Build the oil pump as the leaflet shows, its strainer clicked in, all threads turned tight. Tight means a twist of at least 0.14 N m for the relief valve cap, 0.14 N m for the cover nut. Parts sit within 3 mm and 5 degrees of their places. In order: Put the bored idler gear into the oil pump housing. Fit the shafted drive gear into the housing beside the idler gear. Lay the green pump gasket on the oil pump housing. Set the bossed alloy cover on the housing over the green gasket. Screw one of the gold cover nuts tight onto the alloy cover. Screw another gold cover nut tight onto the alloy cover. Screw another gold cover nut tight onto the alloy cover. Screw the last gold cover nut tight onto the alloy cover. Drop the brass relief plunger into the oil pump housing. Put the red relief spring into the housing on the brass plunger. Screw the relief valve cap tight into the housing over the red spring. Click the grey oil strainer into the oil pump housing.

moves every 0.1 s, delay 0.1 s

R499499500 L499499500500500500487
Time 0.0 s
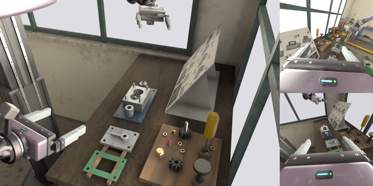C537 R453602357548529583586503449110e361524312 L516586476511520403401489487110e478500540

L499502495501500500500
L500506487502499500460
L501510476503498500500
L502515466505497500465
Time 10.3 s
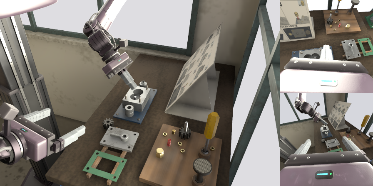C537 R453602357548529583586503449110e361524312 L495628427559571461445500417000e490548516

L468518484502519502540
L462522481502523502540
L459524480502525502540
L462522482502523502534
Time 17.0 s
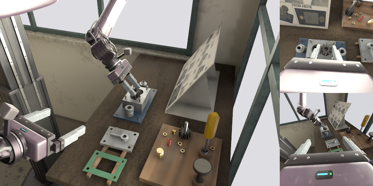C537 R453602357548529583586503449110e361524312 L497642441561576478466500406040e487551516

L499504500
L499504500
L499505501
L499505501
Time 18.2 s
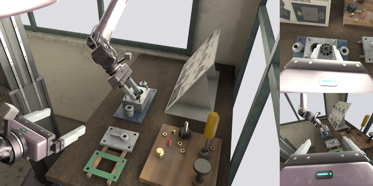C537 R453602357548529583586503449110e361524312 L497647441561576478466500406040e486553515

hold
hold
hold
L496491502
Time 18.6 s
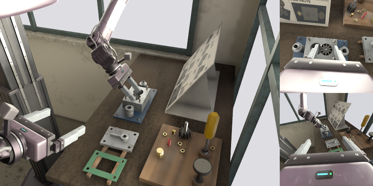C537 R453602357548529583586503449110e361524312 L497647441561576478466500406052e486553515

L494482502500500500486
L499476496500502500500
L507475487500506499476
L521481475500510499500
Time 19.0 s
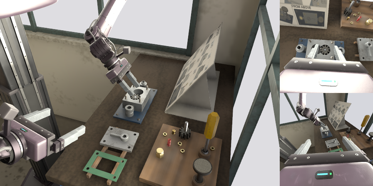C537 R453602357548529583586503449110e361524312 L496639440561576476464500407052e487551516

L532489466499513499500
L537493463499515499500
L538494463500515500500
L537493463499514500500
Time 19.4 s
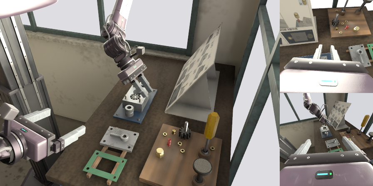C537 R453602357548529583586503449110e361524312 L511634425556574464445501416028e492544517

L536492463499514500500
L535493463499515500500
L535493464499515500500e514499478
L532496467500513500500
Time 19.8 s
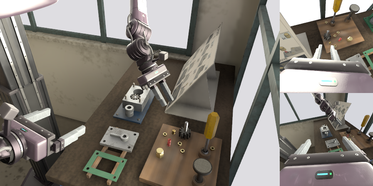C537 R453602357548529583586503449110e361524312 L530631406546574450427500432028e498542510

L527500472500510499500
L516506482499506499500
L507510492
L502507498
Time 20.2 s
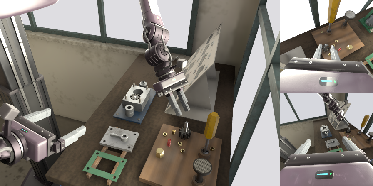C537 R453602357548529583586503449110e361524312 L538633397541573446420500440028e501544503

L499501500500500500500
L499499501
hold
hold
hold
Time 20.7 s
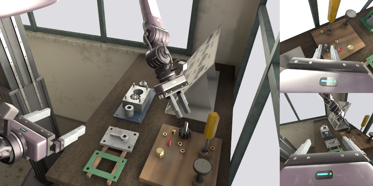C537 R453602357548529583586503449110e361524312 L538634397541573446420500440028e501545501

L501506499
L503513496
L504516495
L504515496
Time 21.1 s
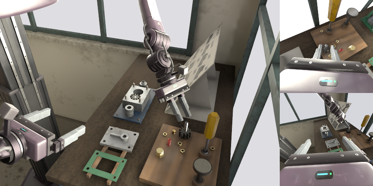C537 R453602357548529583586503449110e361524312 L540638395541573446420500440028e501547499

L502513496
L502512497
L502511497
L502509497
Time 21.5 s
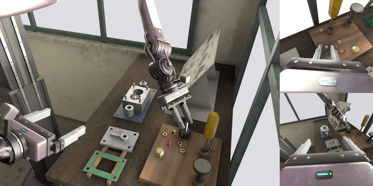C537 R453602357548529583586503449110e361524312 L541644393541573446420500440028e500550495

L501505499
hold
hold
L499498501500500500472
hold
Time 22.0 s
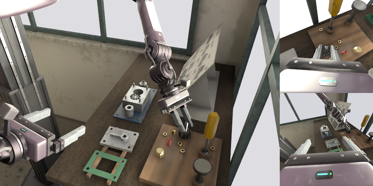C537 R453602357548529583586503449110e361524312 L542646392541573446420500440028e499552492

L500499501
hold
hold
hold
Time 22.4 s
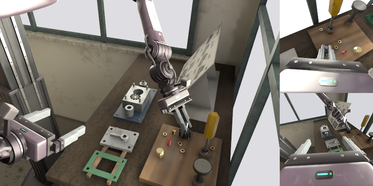C537 R453602357548529583586503449110e361524312 L542646392541573446420500440011e499551492

hold
hold
L499491501
L499482502
L496472507499499500500
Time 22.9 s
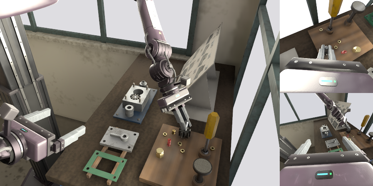C537 R453602357548529583586503449110e361524312 L542644392541573446420500440011e500551493

L489468515500497500500
L481470526500495500500
L474476536499493500500
L470484542499491499500
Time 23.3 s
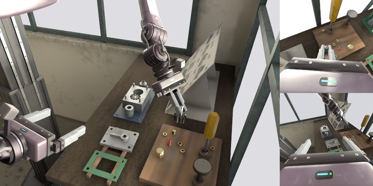C537 R453602357548529583586503449110e361524312 L536631401544574448424500435011e500544504

L469489543500491499500
L469494543500491500500
L469498543500491500500
L469500543500491500500
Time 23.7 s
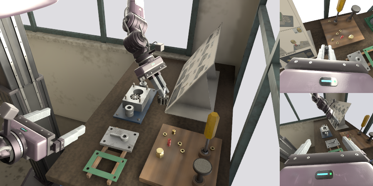C537 R453602357548529583586503449110e361524312 L522627420551573455434500425011e495537518

L468502543500491500500
L468506543500491500500
L469509543500491500500
L474511537500492499500
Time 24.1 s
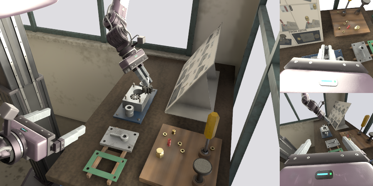C537 R453602357548529583586503449110e361524312 L506630441557574463446500416011e488534527

L479513529500494499500e496510499
L488514516500496500500
L496513505
L498508500
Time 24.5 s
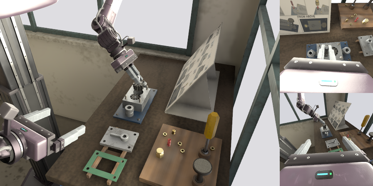C537 R453602357548529583586503449110e361524312 L500635449559574467451500413011e487537527

L499502501
hold
hold
L499499500
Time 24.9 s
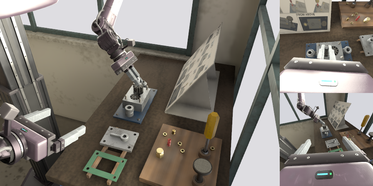C537 R453602357548529583586503449110e361524312 L500637450559574467451500413011e487539526

L499501500
L499504500499499499500
L498505501
L498504501500500500500
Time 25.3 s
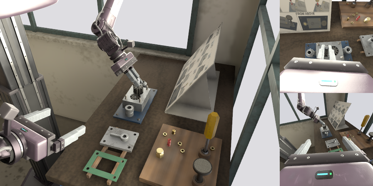C537 R453602357548529583586503449110e361524312 L500639449560573467452500412011e487541526

L499504501
L500504500
L499504500
L499504500
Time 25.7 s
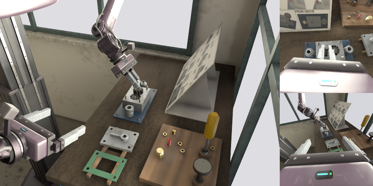C537 R453602357548529583586503449110e361524312 L500641449560573467452500412011e486542525

L499505501
L499505501
L499504501
L499504500
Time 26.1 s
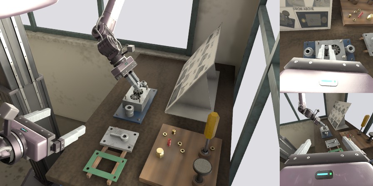C537 R453602357548529583586503449110e361524312 L500643449560573467452500412011e486543524

L499504500
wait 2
L499499501
hold
L500500501500500500513
hold
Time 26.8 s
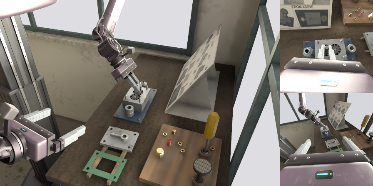C537 R453602357548529583586503449110e361524312 L500645449560573467452500412011e486544524

hold
hold
hold
L499499501
hold
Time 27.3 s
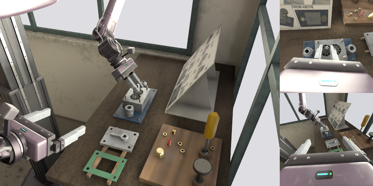C537 R453602357548529583586503449110e361524312 L500645449560573467452500412024e486544524

hold
hold
R502508503496503503495 L496493502
R506518505491506506492 L494485503
R509526507486511509500 L491478505
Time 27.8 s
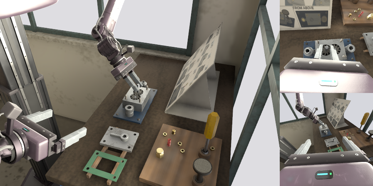C537 R454605358550534580584503446110e361524312 L499643450559573467452500412024e486543524

R512532507483517512500 L490473507
R512532506485522513500 L497472511500499500500
R511530504487526513500 L508473514
R511529503489529511500 L525481515500498500500
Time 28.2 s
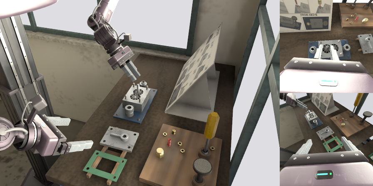C537 R459619360560560554565503424102e361526312 L497631454560574468453500412024e486536529

R511527503492531508500 L537489516500498501500
R511527503496532505500 L542492517500498501500
R511527503498533502500e519532510 L541493518501498501500
R510527504499533501500 L536494516501498501500
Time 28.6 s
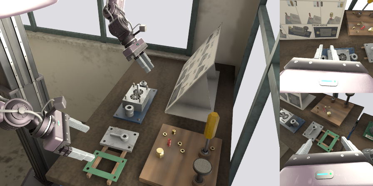C537 R465631362569570517523500403102e364536315 L514626461560574470455500411024e486521534

R509527504500532500500 L530494513
R508524503500529499500 L521495509500499500500
R505521503499525500500 L513497506500499500500
R504518501499517500500 L505498503
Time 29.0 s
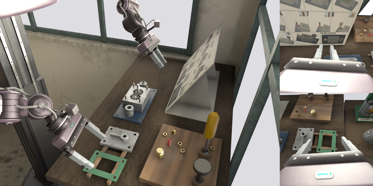C537 R469643364569571484478500403102e374552323 L526624466560575472457500410024e485513536

R505515500500508499500
R505512498500503499500 L498499499
R503509498
R500505499
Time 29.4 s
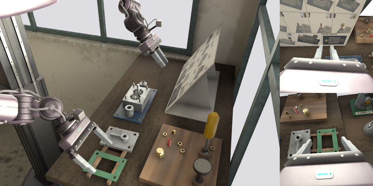C537 R471649363567571476466500406102e379560329 L527624466560575472457500410024e485512536

R499501500
hold
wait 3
R498499499 L498499498
hold
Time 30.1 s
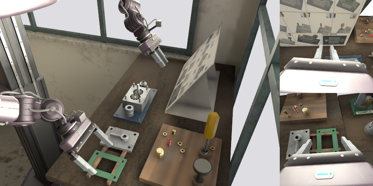C537 R472650363567571476466500406102e379561330 L527624466560575472457500410024e485512536

hold
hold
R500504500
R502508499
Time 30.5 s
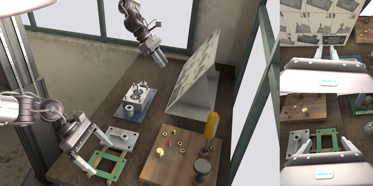C537 R471650363567571476466500406102e379560330 L527624466560575472457500410024e485513536

R503510499
R504510498
R503508498
R502507498
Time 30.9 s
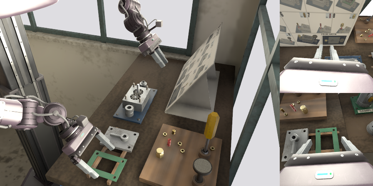C537 R473654363567571476466500406102e381562332 L527624466560575472457500410024e485513536

R501504499
hold
hold
R499499500500500500497
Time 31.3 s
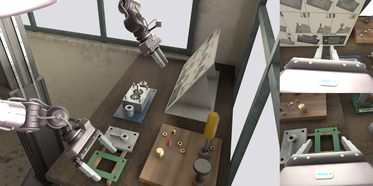C537 R474656362567571476466500406102e382563333 L527624466560575472457500410024e485513536

hold
hold
R498500499500500500497
hold
R499499500500500500497
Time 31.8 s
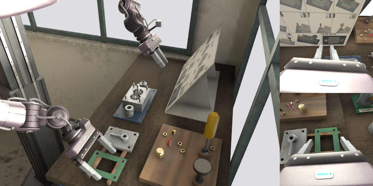C537 R474656362566571476466500406096e382563333 L527624466560575472457500410024e485513536

hold
R499499500500500500497
hold
R499500500500500500497
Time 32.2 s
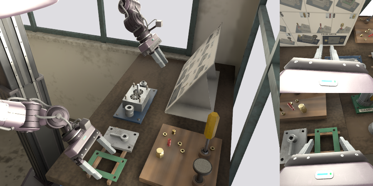C537 R474656362566571476466500406090e382563333 L527624466560575472457500410024e485513536

hold
R499499500500500499497
hold
R498500500500500500500
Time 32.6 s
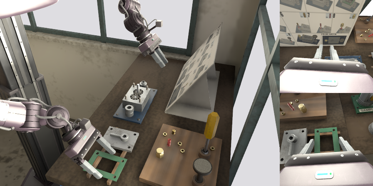C537 R474656362567571476466500406086e382563333 L527624466560575472457500410024e485513536

hold
hold
R499492500
R499484500
R499480499
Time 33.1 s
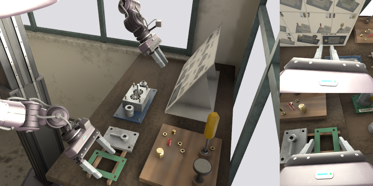C537 R474655362566571476466500406086e381563332 L527624466560575472457500410024e485513536

R499479500
R499480503500498500500
R498482507500496500500
R498487519500489500500
